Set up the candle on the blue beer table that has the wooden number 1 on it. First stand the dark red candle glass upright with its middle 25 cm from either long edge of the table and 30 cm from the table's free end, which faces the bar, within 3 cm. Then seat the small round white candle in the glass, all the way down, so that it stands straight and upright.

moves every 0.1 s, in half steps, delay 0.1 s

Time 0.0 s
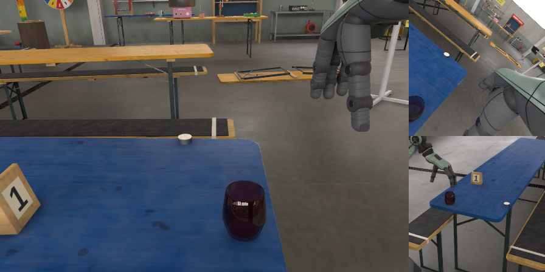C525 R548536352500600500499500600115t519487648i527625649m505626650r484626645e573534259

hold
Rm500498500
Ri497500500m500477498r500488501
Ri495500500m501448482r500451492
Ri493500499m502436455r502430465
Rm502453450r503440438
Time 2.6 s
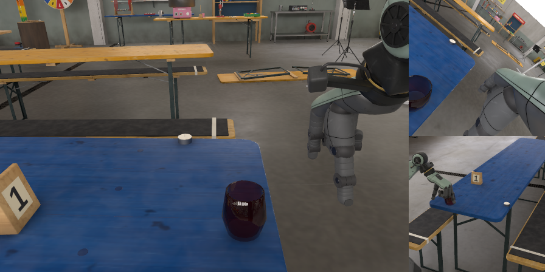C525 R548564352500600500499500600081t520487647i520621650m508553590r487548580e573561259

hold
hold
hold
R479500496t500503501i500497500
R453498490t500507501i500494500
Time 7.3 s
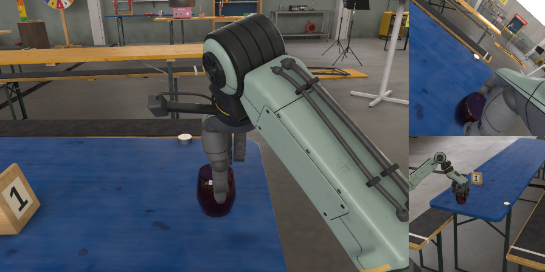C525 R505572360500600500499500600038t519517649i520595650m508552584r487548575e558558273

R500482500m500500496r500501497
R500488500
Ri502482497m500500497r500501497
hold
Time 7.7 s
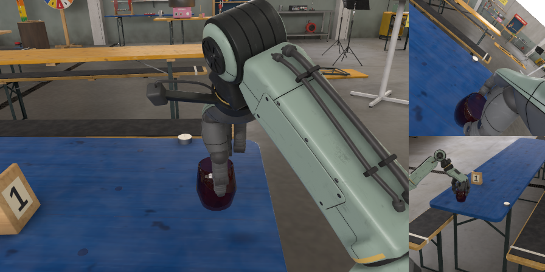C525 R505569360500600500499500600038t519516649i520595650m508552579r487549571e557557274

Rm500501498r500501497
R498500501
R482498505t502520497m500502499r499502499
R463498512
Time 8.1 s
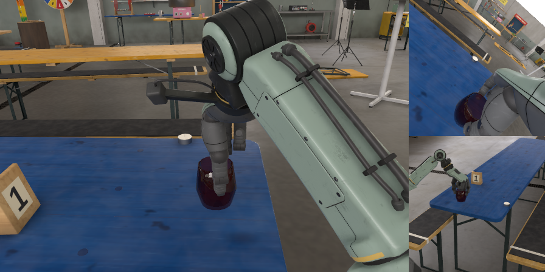C525 R505569360500600500499500600038t519516649i520594650m508553577r487550568e556557274

R440498520
R424498527
R414496531
R412496532
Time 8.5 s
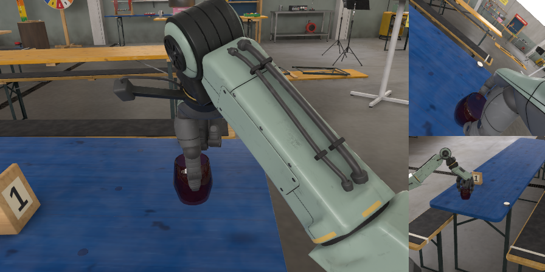C525 R493569365500600500499500600038t520517649i520595650m508554576r486552568e548554280

R409496531
R411498530
R411498530
R413500529
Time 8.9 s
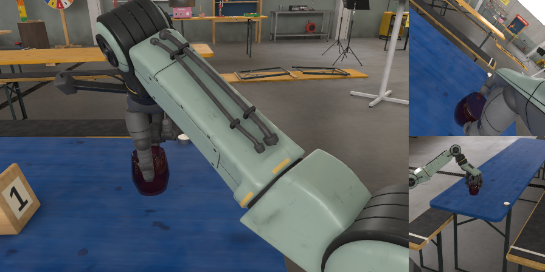C525 R473568371501600500499500600038t520517649i520595650m508554576r486552568e535546288

R427508525
R444516518
R469518511
R491518505
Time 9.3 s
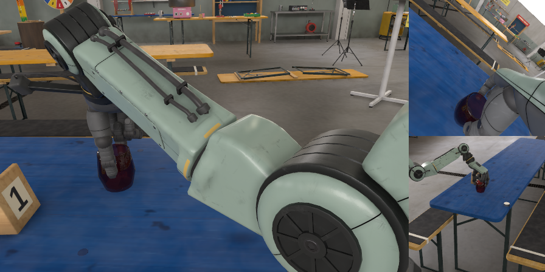C525 R456570377501600500499500600038t520517649i520595650m508554576r486552568e524537294

R501512502
R502506499t500514498i501486498
Rt500505500i500495500
Rt500499500i501500500
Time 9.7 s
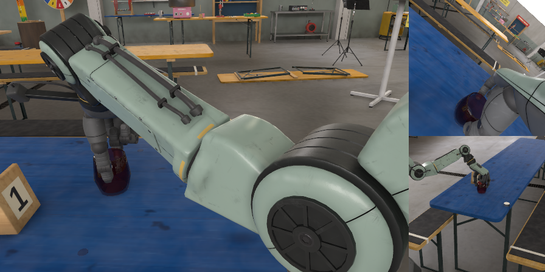C525 R455573377500600500499500600039t520517649i520595650m508554576r486552568e524537294

Ri501500500
Rt500499500i500501500
Rt500499500
R500500500t500497500i500502500
Rt500493500i500506500m500499504r500499503
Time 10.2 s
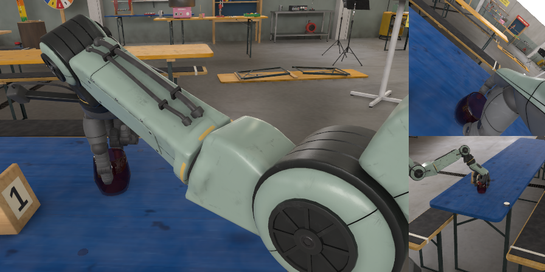C525 R455573377500600500499500600042t520515649i519598650m508554576r486552568e524537294

Rt500495500i500507500m500500507r500499506
Ri500504500m500500507r500499506
Ri500500499m500500507r500499506
Ri500499500m500499506r501499505
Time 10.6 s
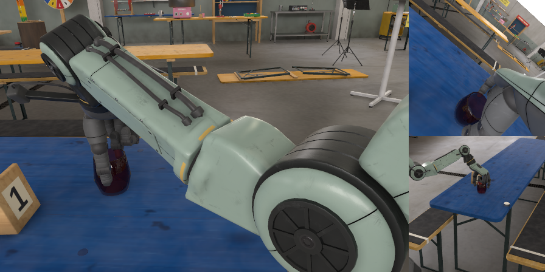C525 R455573377500600500499500600050t520509649i520604650m508554583r486550574e524537294

Rm500499505r501498505
hold
hold
R500480500
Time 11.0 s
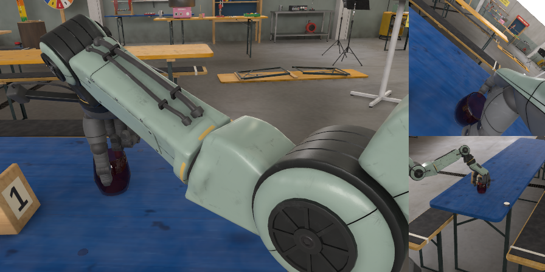C525 R455573377500600500499500600049t520509649i519603650m508553589r487548579e524537294

R501460502
R502444503
R508444509t500502500i500498500
R519460533t500505500i500495500
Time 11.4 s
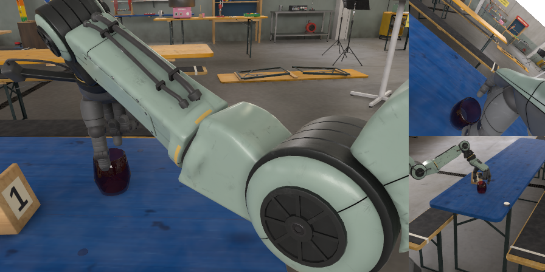C525 R455564378500600501499499600049t520509649i519603650m508553589r487548579e523535295

R532482556t500509500i500492500
R542502570t500511500i500490500
R547512579t499503500i500497500
R549516582503500501500t500508499i501492499m500500498r500500498
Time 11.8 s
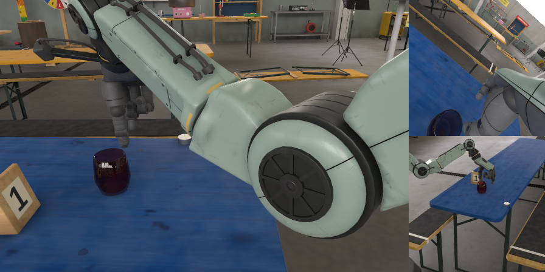C525 R463561391500600500499500600035t520519649i520594650m508553589r487548579e524532302

R551516581t499500500i500498500m500500501r500500501
R551516581t500499500i500499500m500500501r500500501
R549518582t500506500i500494500m500500499r500500499
R549518582t500501500i499500500m500500501r499500500
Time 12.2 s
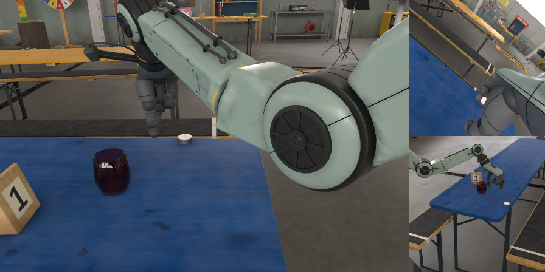C525 R474565409500600500499500600033t519520649i520591650m508552590r487548580e529528311

R551520581503500501500t500505500i500495500m500500499
R546524577t500498500i500503500m500500501r500500501
R541530569t500498500i500502500
R527534544
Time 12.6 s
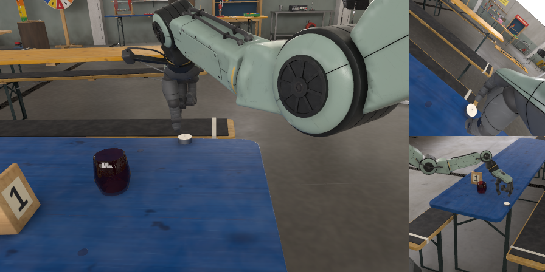C525 R484570427500600500499500600028t519524649i520589650m508552589r486548580e532520321

R512534521
R503522505
R500506500
R500500500503500501500
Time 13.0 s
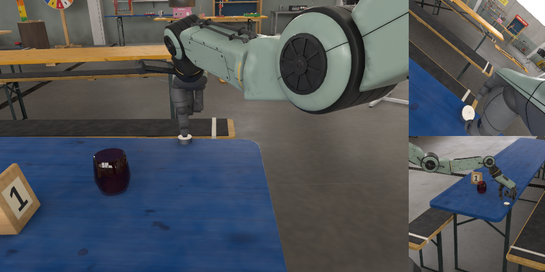C525 R487575431500600501499499600031t519522649i520591650m508552589r487548580e534516326

hold
R499504498
R499516498
R499528498
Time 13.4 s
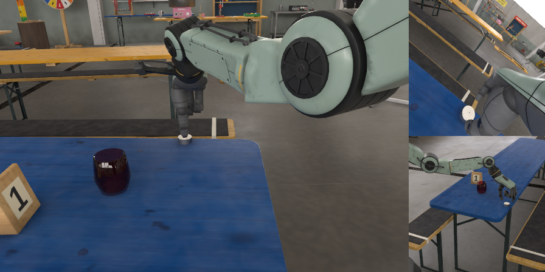C525 R487576431500600502499498600031t519522649i520591650m508552589r487548580e534517325

R500530500
R500524500
R500514500
hold
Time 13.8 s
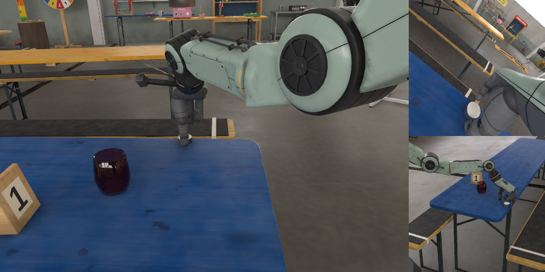C525 R487582431500600502499498600031t519522649i520591650m508552589r487548580e534516325

hold
Rt500502500i499499500
Rt500505500i500495500
hold
Rt500505500i500495500
Rt500504500i500495500
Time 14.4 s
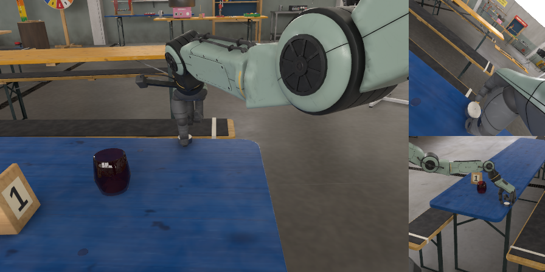C525 R486582431500600502499498600025t519526649i520587650m508552589r487548580e534516325

Rt500504500i500495500
Rt500504500i500495500
Rt500501500i500498500
Rt500503499i500496499m500500498r500500498
Rm500500496r500500497
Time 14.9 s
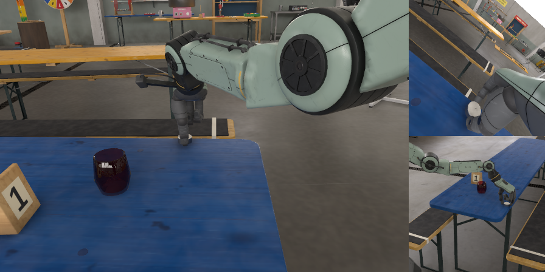C525 R486582431500600502499498600020t519529649i520583650m508552589r487548580e534516325

Rt501505499i501495499r500500496
Rm500500496r500500497
R500498500m500500497r500501497
R500494500
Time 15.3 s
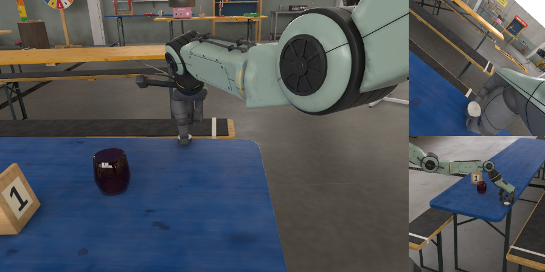C525 R486582431500600502499498600019t520529648i520582650m508553585r487548576e534516325

R500490500
R500486500
R500480500
R500480500
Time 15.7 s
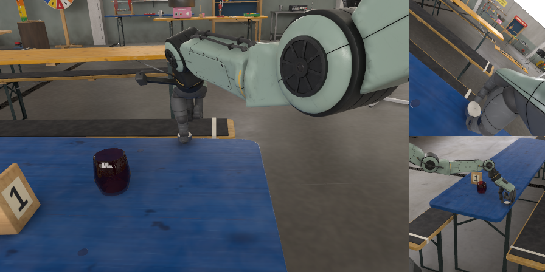C525 R486580431500600502499498600019t520529649i520582650m508553583r487549574e534517325

R500482500
R500490500
hold
hold
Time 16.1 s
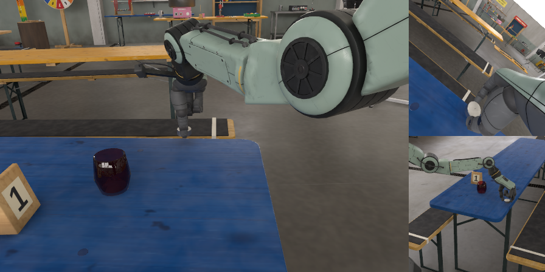C525 R486577431500600502499498600019t520529649i520582650m508553583r487549574e534517325

R491488484
R481474467
R469462449
R462450437
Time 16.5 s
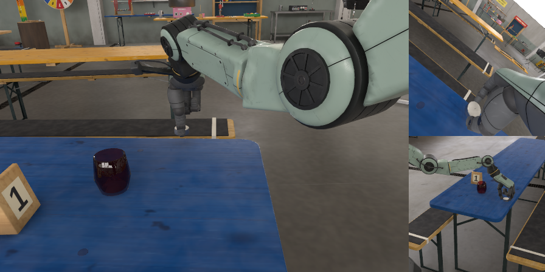C525 R484574428499600502499498600019t520529649i520582650m508553583r487549574e533520322

R455448429
R453452426
R453460421
R449468419
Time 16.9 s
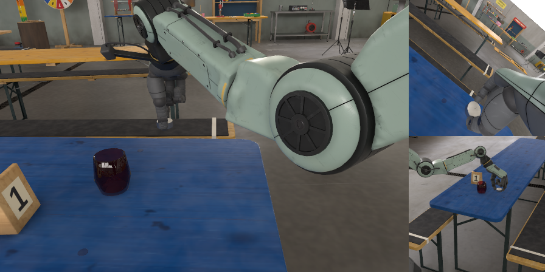C525 R475563413499600503499497600019t520529649i520582650m508553583r487549574e530527313

R448480417
R447488415
R446496413
R448500417
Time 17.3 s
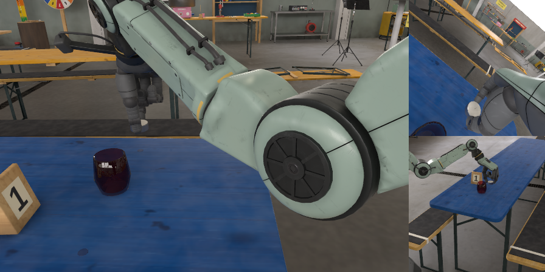C525 R464558394499600503499497600019t520529649i520582650m508553583r487549574e525531304

R458512430
R469522449
R484526472
R495524491
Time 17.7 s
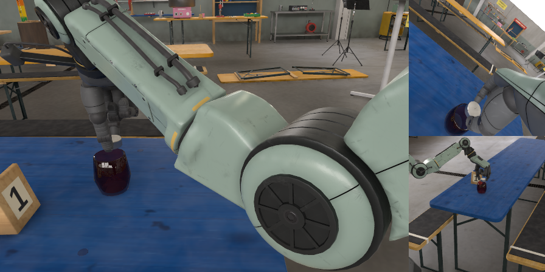C525 R455560379500600503499497600019t520529649i520582650m508553583r487549574e522534296

R499514498
hold
R500500500
hold
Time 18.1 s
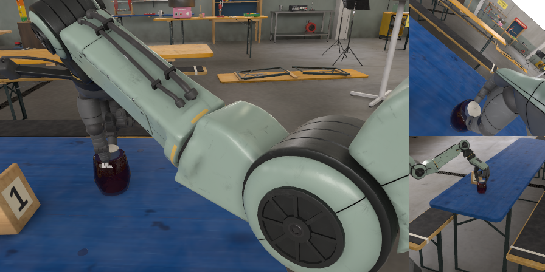C525 R454564378500600502499498600019t520529649i520582650m508553583r487549574e522535295

Rt500503500i500497500
Rt500501500i500499500
Rt500499500i500500499
Ri500501500
Rt500499500i500501500
Rt500499500i500501500
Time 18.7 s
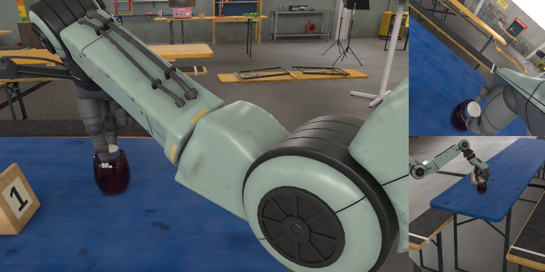C525 R454564378500600502499498600021t519528649i520583650m508552583r487549574e522535295

Rt500497500i500503500
Rt500496500i499504500m500500502r500500502
Rm500500503r500499504
Rm500500505r500499505
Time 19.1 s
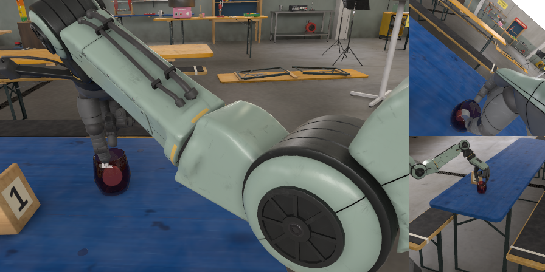C525 R454564378500600502499498600025t519525649i520586650m508552583r487549574e522535295

Ri500501500m500500503
Rm500500503r500500502
R500496500t500499500i500501500m500500502
R500482500t500496500i500504500
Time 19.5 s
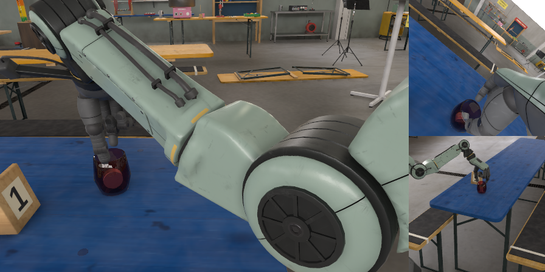C525 R454564378500600502499498600027t519524649i520589650m508552588r487548579e522535295

R500462500t500492500i500507500
R500438496t500490500i500510500
R500422488t500489500i500511500
R501420469t500489500i500511500
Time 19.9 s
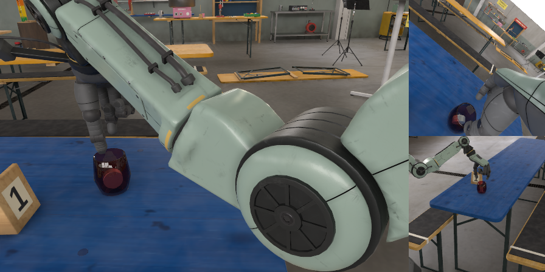C525 R454556377499600502499498600038t519517649i520596650m508552589r487548579e520533296

R499428454t500488500i500511500
R499450454t500488500i500511500
R500472463t500488500i500511500
R502490478t500489500i500511500
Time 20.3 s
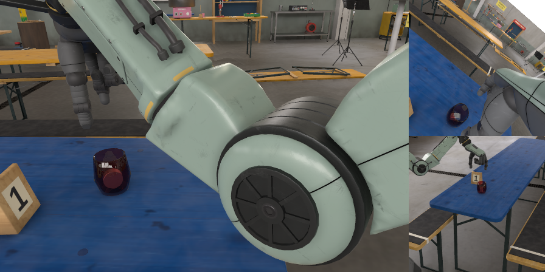C525 R454540369499600503499497600060t519502649i519610650m508552589r487548579e517531295

R501498493t500490499i500510499
Rt500492498i500507498
hold
hold
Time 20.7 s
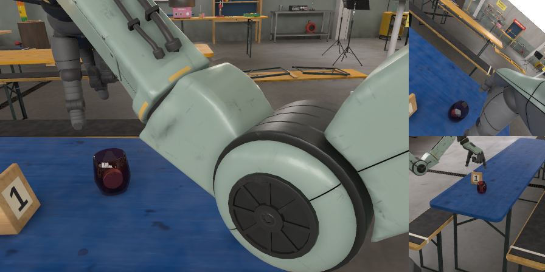C525 R454539366500600502499498600079t519489648i519623649m508552589r487548579e517531294

hold
hold
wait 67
R499518510500490500500t501509502i500491502
R500538521499478498500t501513502i500487502
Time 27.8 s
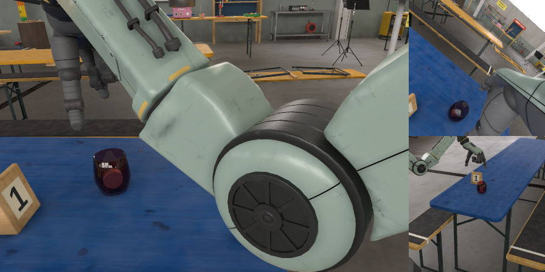C525 R454539366500600502499498600083t519487647i519625648m508552589r487548579e516531294

R502548529497470499500t500515501i500486501
R502550531498466501500t500503500i500498500
R502554531498464501500t500507501i500493501m500500498r500500499
R499562531498466501500t500502500i500498500m500500501r500500501
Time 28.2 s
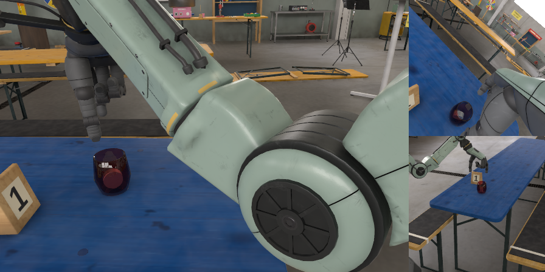C525 R454549372501600501478500598062t519501649i519611650m508552589r487548579e522535296

R500576528499478503500t500504500m500500501
R502588520t500499499i500503499r500500501
R500576509t500506500i500494500m500500499r500500499
R499552503t500501500i500499500m499500500r500500499
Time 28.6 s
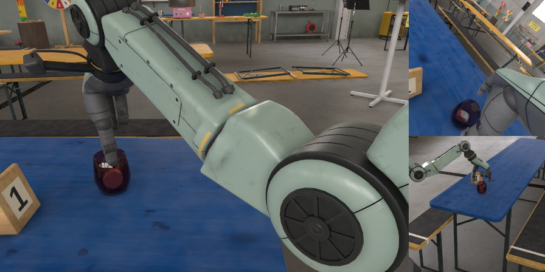C525 R454565377501600499462501592058t520503649i519609650m508552590r487548580e528538296

R502526499t500504500i500496500
R503508501t500498500i500502500r500500501
hold
R500500500t500501500i500499500m501500500
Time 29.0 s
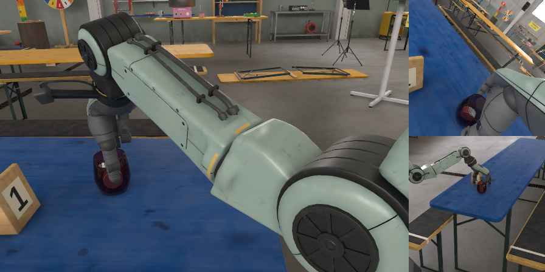C525 R454572378500600500462500593053t520507649i519606650m507552590r487548579e529540295

Rt500504500i500496500
hold
Rt500501500i500499500
Rt500505500i501495500m500500499r500500498
Rt499500500i500499500m499500500r500500499
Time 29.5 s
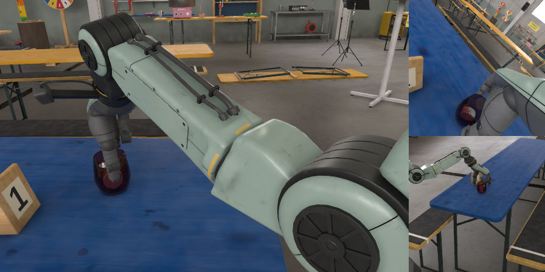C525 R454572378500600500462500593050t520509649i519603650m508552590r487548580e529540295

Rt500502500i500498500
Ri500501500r500500501
Rt500501500i500499500
Rt500504500i500496500m501500500
Rt500504500
Rt500504500i500496500
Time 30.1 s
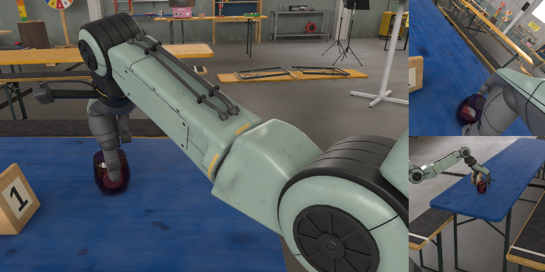C525 R454572378500600500462500593044t520513649i520599650m508552590r487548580e529540295

Rt500504500i500495500
Rt500499500
Rt500500499i500499500
Rt500507499i500494499m500500499r500500499
Rt501515499i501487499m500499496r500500496
Rt501519498i502483497
R500498500i502483498m500500496r500500496
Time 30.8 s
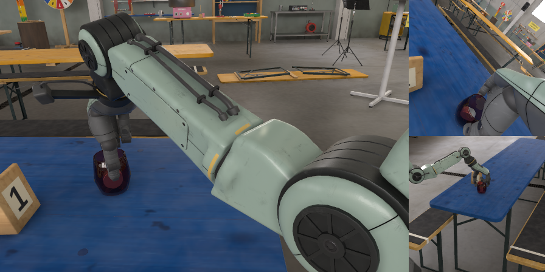C525 R454572378500600500462500593039t520515648i519595650m508552588r487548578e529540295

R499494503494500497500t501520497i502481497m500500496r500500497
R499488503487500494500t501520498m500500496r500500497
R499486505479500491500m500500496r500500497
R499488505473500490500m500500496r500501497
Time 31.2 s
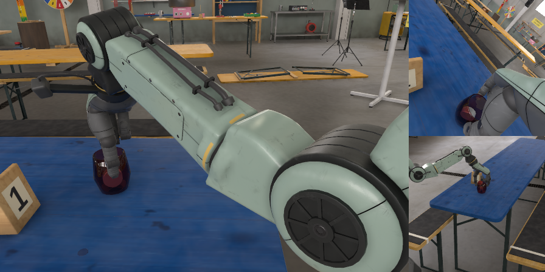C525 R454571378502600495462505592037t520516648i519594650m508552583r487548574e528537297

R499488505473500490500
R498490504473500490500m500500497r500501497
R499490505473500490500
R499488505476500491500m500501498r500501497
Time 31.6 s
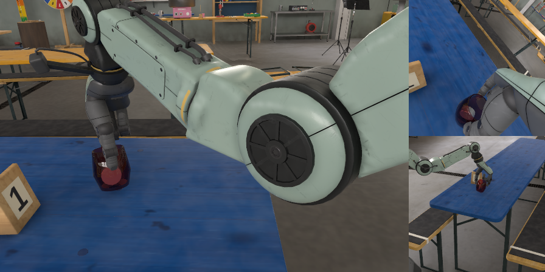C525 R454569378510596475464527589037t520516649i519594650m508552579r487550570e521526307

R499492503485498495500
hold
R502498499500500500500m500502499r500501499
hold
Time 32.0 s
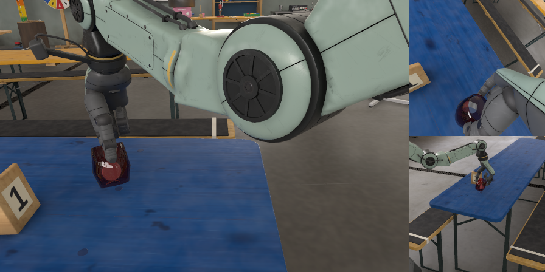C525 R454568378515592464464539585038t520516649i519594650m508553577r487550568e518517313

R500500500503500501500
R502504499512500505500
R501506495524500509500
R502506492528500512500
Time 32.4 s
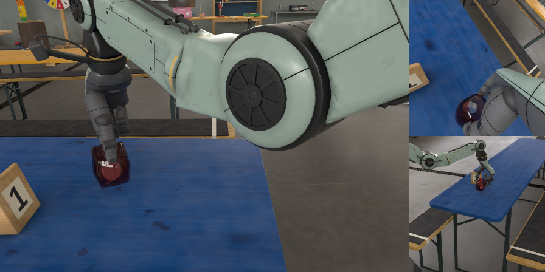C525 R454568378513594467464535586039t520516649i519594650m508555576r487551567e519520311

R503506494529500511500
R502508496529500511500
R501510495527500510500
R501512495519500510500
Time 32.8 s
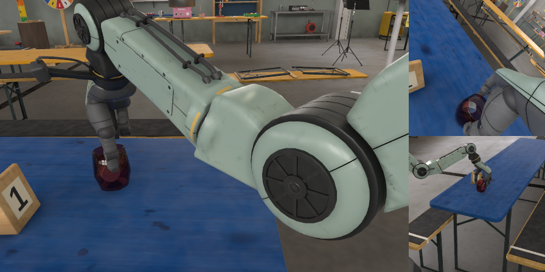C525 R454570378505599489462512592039t520516649i519594650m508555576r487551567e526534301

R501514497513500506500t500515498i502486498
R502510499t500505500i501495500
Rt500499500i500501500
hold
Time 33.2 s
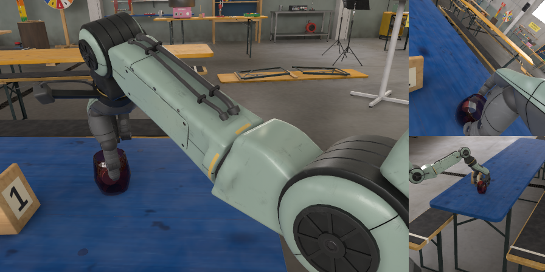C525 R454572378500600500462500592039t519516649i520595650m508555576r487551567e530540295

Rt500499500
Rt500499500i500501500
Rt500497500i500502500
Rt500494500i500507500m500499504r500499504
Rt500495500m500498508r500498506
Rt500497500i500504500m500498509r500499506
